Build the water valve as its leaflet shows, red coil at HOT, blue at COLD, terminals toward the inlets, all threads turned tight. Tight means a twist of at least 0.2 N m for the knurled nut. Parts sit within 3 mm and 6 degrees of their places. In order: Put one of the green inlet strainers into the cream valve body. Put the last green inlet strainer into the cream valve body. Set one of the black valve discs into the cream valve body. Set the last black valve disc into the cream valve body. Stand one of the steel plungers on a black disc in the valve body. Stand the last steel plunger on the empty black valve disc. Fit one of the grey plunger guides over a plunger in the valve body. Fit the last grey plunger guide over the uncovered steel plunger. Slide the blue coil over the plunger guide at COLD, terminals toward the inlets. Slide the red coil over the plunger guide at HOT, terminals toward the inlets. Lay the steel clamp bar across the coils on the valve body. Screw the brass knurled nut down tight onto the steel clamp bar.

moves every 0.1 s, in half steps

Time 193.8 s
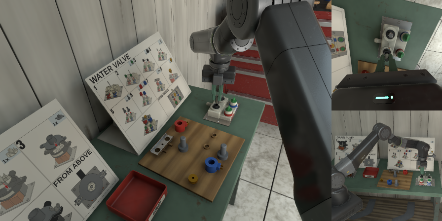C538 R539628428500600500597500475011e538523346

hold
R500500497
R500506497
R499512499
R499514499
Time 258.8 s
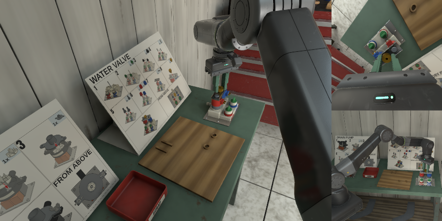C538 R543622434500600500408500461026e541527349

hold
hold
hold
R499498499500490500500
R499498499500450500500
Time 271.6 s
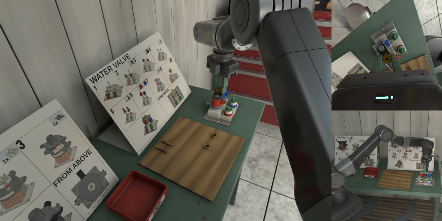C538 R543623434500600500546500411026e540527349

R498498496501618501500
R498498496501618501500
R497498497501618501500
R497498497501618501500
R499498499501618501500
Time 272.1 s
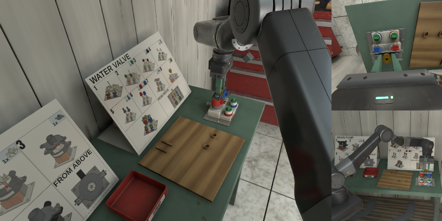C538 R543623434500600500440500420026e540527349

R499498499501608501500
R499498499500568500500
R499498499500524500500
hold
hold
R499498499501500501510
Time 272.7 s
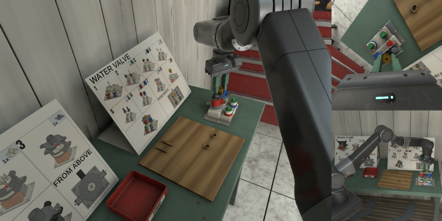C538 R543623434500600500408500460026e540527349

R499498499501500501507
R499498499500500500500
hold
hold
hold
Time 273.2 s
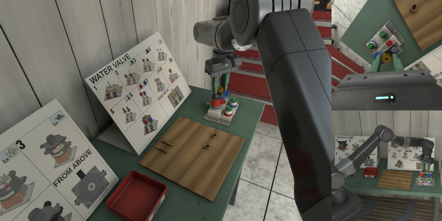C538 R543623434500600500408500460033e540527349

R500496497500476500500
R500498497500432500500
R500498497500402500500
R500498497500394500500
R500498497500392500500
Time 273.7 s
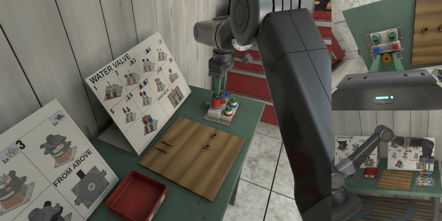C538 R543623434500600500450500414033e540527349

R500498497500392500500
R500498497500392500500
R500498497500392500500
R499498499500394500500
R499498499500394500500
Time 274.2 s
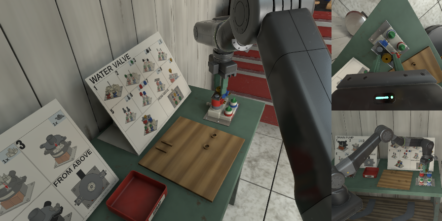C538 R543623434500600500547500412033e541527349

R500498497500392500500
R500498497500392500500
R500498497500392500500
R500498497500392500500
R500498497500392500500
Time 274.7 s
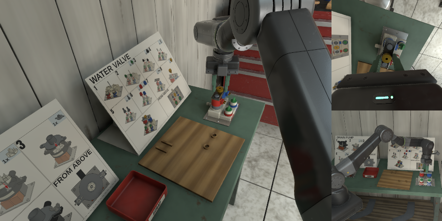C538 R543623434500600500600500494033e541527349

R499496499501394499500
R499498499501394499500
R498498496500392500500
R500498497500416500467
R500498497500460500500
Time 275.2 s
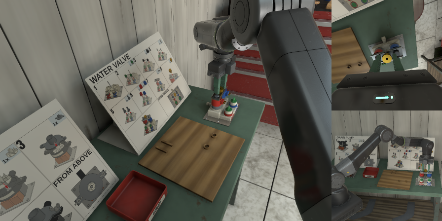C538 R543623434500600500563500578033e541527349

hold
hold
hold
hold
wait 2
R500498497500546500500
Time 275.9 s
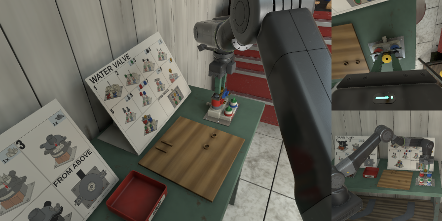C538 R543623434500600500563500578026e541527349

R500498497500592500500
R500498497500610500500
R500498497500610500500
R500498497500610500500
R500498497500612500500
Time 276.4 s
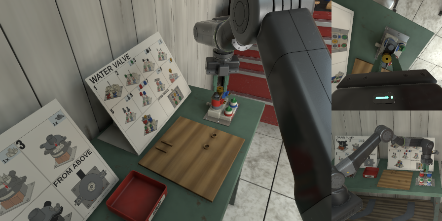C538 R543623434500600500599500486026e541527349

R500498497500612500500
R500498497500610500500
R500498497501610501500
R500498497501610501500
R500498497500612500500
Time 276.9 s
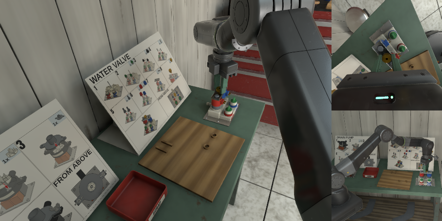C538 R543623434500600500538500407026e541527349

R500498497500610500500
R500498497500598500500
R500498497500582500500
R500498497500564500500
R497498497501550501500
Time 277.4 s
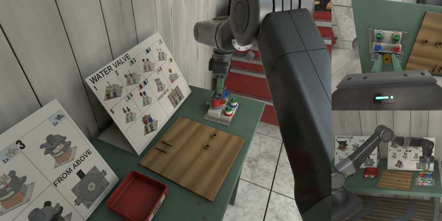C538 R543623434500600500463500407026e541527349

R497498497501536501500
R499498499500524500500
hold
hold
hold
R500498497500504500511
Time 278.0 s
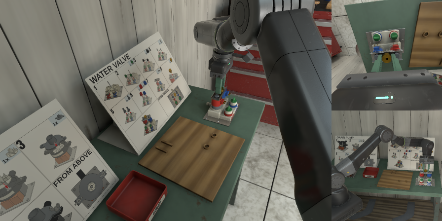C538 R543623434500600500450500413026e541527349

hold
hold
hold
hold
hold
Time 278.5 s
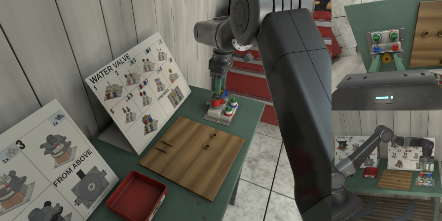C538 R543623434500600500449500414037e541527349

R499486499
R499468499
R500450497501500499534
R498440496
R498440496
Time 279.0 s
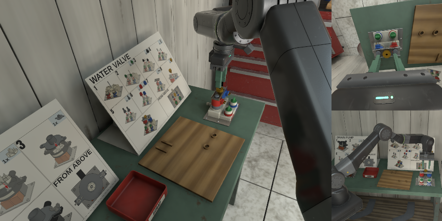C538 R543613434500600500449501414038e541523347

R500446497
R500458497
R500474497
R500486497
hold
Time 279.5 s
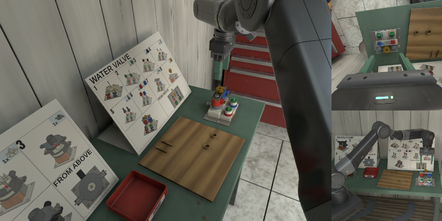C538 R543604434500600500449500414071e541520345

R499496499
hold
hold
R500498497
hold
